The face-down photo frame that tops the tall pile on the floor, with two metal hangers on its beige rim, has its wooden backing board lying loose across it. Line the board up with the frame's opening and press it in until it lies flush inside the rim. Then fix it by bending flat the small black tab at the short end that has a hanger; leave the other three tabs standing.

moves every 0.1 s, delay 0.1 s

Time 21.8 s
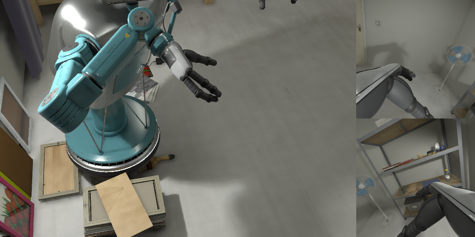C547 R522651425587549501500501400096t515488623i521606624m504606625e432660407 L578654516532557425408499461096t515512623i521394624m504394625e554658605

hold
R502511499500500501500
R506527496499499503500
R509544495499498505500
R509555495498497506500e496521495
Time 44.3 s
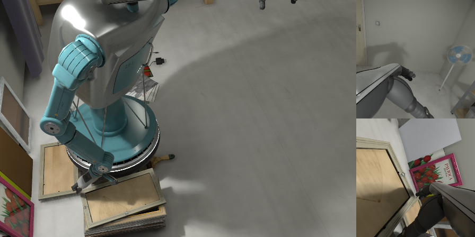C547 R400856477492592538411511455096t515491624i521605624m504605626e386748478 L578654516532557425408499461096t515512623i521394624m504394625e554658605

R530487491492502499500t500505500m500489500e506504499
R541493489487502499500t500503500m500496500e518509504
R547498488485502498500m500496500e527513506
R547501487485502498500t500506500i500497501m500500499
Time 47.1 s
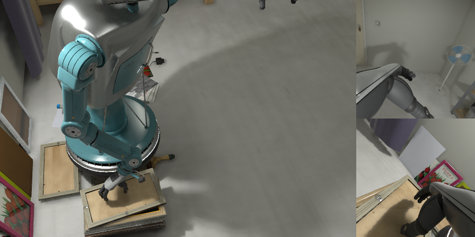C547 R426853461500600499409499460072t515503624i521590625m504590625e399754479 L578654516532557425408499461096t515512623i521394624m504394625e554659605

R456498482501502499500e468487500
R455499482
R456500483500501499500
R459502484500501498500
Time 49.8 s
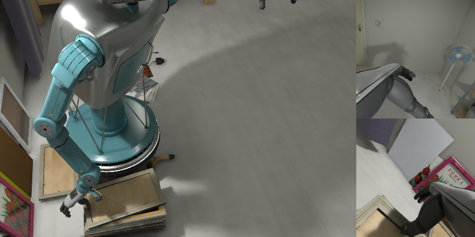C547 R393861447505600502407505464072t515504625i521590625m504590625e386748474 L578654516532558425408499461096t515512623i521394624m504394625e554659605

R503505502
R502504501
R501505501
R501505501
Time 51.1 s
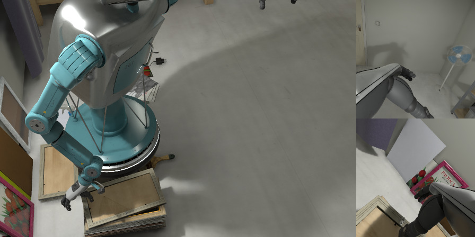C547 R396845450503600501407503464080t515498624i521594625m504594625e375741478 L578654516532557425408499461096t515512623i521394624m504394625e554659605

R506479507
hold
hold
hold
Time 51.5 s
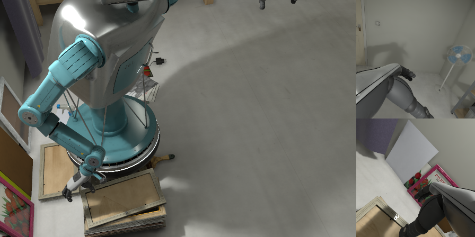C547 R398838453503600501407503464080t515499624i521594625m504594625e372739480 L578654516532557425408499461096t515512623i521394624m504394625e554659605

hold
hold
hold
hold
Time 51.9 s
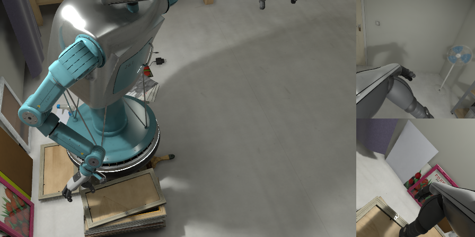C547 R398838453503600501407503464080t515499624i521594625m504594625e372739480 L578654516532557425408499461096t515512623i521394624m504394625e554659605

hold
hold
hold
hold
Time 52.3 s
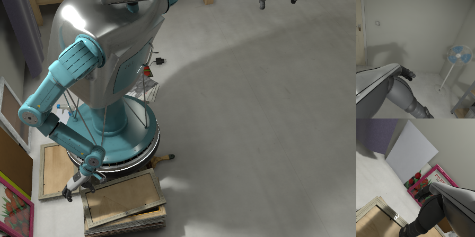C547 R398838453503600501407503464080t515499624i521594625m504594625e372739480 L578654516532557425408499461096t515512623i521394624m504394625e554659605

done
